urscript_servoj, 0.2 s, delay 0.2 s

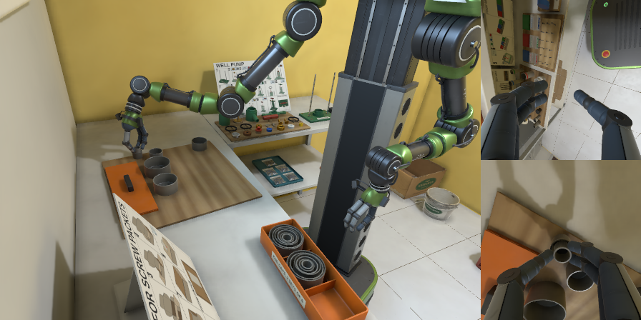R joints 46 32 72 36 -85 117, 543 -609 857, 0 0 -100, -94 -34 0, 21, tips 0 -19 145, 12 19 147, -12 19 146. L joints -15 -45 135 0 -103 1, 218 183 779, 44 -11 -89, -86 22 -45, 40, tips 0 29 145, 12 -28 147, -12 -28 147. Torso joints 597. Base. Camera 1026 439 1450, -62 -60 -51, -71 70 4
servoj([0.8041, 0.5514, 1.2525, 0.6273, -1.4918, 2.0456]) # right
rq_move(213) # right
set_thumb([0.000, -0.019, 0.145]) # right
set_index([0.012, 0.019, 0.147]) # right
set_middle([-0.012, 0.019, 0.146]) # right
servoj([-0.2685, -0.7868, 2.3588, 0.0040, -1.7966, 0.0150]) # left
rq_move(175) # left
set_thumb([0.000, 0.029, 0.145]) # left
set_index([0.012, -0.028, 0.147]) # left
set_middle([-0.012, -0.028, 0.147]) # left
set_torso([0.597])
set_base([0.000, 0.000, 0.0000])

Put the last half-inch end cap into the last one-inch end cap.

servoj([0.8041, 0.5508, 1.2541, 0.6272, -1.4920, 2.0457]) # right
rq_move(172) # right
set_thumb([0.000, -0.030, 0.145]) # right
set_index([0.012, 0.029, 0.147]) # right
set_middle([-0.012, 0.029, 0.146]) # right
set_base([0.000, 0.000, -0.0001])
